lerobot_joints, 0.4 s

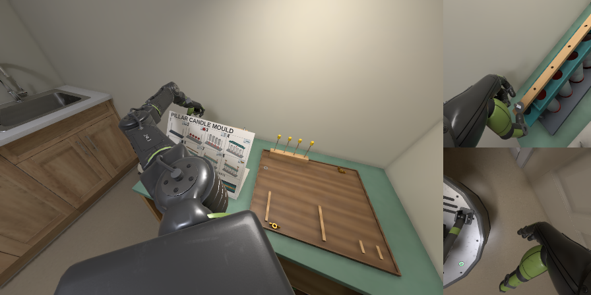R joints 20 28 -109 31 106 -22 22, 122 -332 438, -71 23 -67, 61 -28 -74, 96, tips 15 -12 123, 21 106 124, 4 106 125, -13 107 122, -28 104 102. L joints 107 117 -97 51 105 -60 -42, 126 829 979, 4 1 -100, -86 -50 -4, 22, tips 17 -21 106, 17 -72 108, 7 -43 72, -10 -42 61, -22 -40 56. Torso joints 450. Base. Head 73 42. Camera 44 82 1426, 22 71 -67, 96 -29 0
{"right_j1.pos": 19.8, "right_j2.pos": 27.8, "right_j3.pos": -108.7, "right_j4.pos": 30.5, "right_j5.pos": 105.6, "right_j6.pos": -21.8, "right_j7.pos": 22.3, "right_grip.pos": 100, "right_thumb_x.pos": 15.0, "right_thumb_y.pos": -12.1, "right_thumb_z.pos": 123.1, "right_index_x.pos": 21.1, "right_index_y.pos": 105.7, "right_index_z.pos": 124.2, "right_middle_x.pos": 4.0, "right_middle_y.pos": 106.4, "right_middle_z.pos": 125.3, "right_ring_x.pos": -12.5, "right_ring_y.pos": 106.7, "right_ring_z.pos": 121.6, "right_little_x.pos": -28.1, "right_little_y.pos": 104.4, "right_little_z.pos": 102.2, "left_j1.pos": 106.9, "left_j2.pos": 117.3, "left_j3.pos": -97.2, "left_j4.pos": 51.3, "left_j5.pos": 104.5, "left_j6.pos": -60.2, "left_j7.pos": -42.0, "left_grip.pos": 23, "left_thumb_x.pos": 16.6, "left_thumb_y.pos": -21.3, "left_thumb_z.pos": 106.3, "left_index_x.pos": 16.6, "left_index_y.pos": -72.4, "left_index_z.pos": 107.6, "left_middle_x.pos": 6.7, "left_middle_y.pos": -43.5, "left_middle_z.pos": 71.7, "left_ring_x.pos": -10.3, "left_ring_y.pos": -41.6, "left_ring_z.pos": 60.8, "left_little_x.pos": -21.6, "left_little_y.pos": -39.6, "left_little_z.pos": 55.6, "t1.pos": 449.7, "forward.pos": 0.0, "left.pos": 0.0, "turn_left.pos": 0.0, "pan.pos": 72.9, "tilt.pos": 41.8}

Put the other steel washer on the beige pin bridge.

{"right_j1.pos": 19.8, "right_j2.pos": 27.8, "right_j3.pos": -108.6, "right_j4.pos": 30.4, "right_j5.pos": 105.7, "right_j6.pos": -21.8, "right_j7.pos": 22.1, "right_grip.pos": 100, "right_thumb_x.pos": 14.9, "right_thumb_y.pos": -12.0, "right_thumb_z.pos": 123.1, "right_index_x.pos": 21.1, "right_index_y.pos": 105.6, "right_index_z.pos": 124.3, "right_middle_x.pos": 3.9, "right_middle_y.pos": 106.3, "right_middle_z.pos": 125.3, "right_ring_x.pos": -12.6, "right_ring_y.pos": 106.7, "right_ring_z.pos": 121.6, "right_little_x.pos": -28.2, "right_little_y.pos": 104.3, "right_little_z.pos": 102.2, "left_j1.pos": 102.1, "left_j2.pos": 119.1, "left_j3.pos": -92.7, "left_j4.pos": 59.0, "left_j5.pos": 101.8, "left_j6.pos": -60.2, "left_j7.pos": -33.3, "left_grip.pos": 23, "left_thumb_x.pos": 16.1, "left_thumb_y.pos": -21.0, "left_thumb_z.pos": 106.1, "left_index_x.pos": 16.5, "left_index_y.pos": -72.6, "left_index_z.pos": 107.5, "left_middle_x.pos": 6.7, "left_middle_y.pos": -43.3, "left_middle_z.pos": 73.3, "left_ring_x.pos": -10.2, "left_ring_y.pos": -40.3, "left_ring_z.pos": 65.6, "left_little_x.pos": -20.8, "left_little_y.pos": -38.0, "left_little_z.pos": 57.8, "t1.pos": 449.8, "forward.pos": -0.1, "left.pos": 0.0, "turn_left.pos": 0.0, "pan.pos": 72.9, "tilt.pos": 41.8}
